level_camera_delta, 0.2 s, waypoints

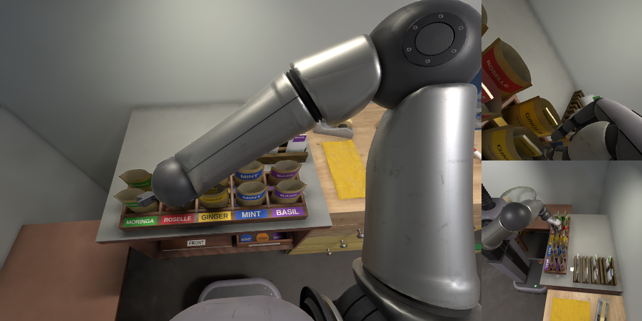R -66 449 240, 20 98 0, 0 0 100, 2, tips 13 29 105, 13 49 106, 5 37 59, -8 34 54. Base. Head -4 57. Camera 594, 0 84 55, 100 0 0

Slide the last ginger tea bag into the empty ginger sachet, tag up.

R534491553500499503507t500496499i499506500m500500502r500500502 B500500500
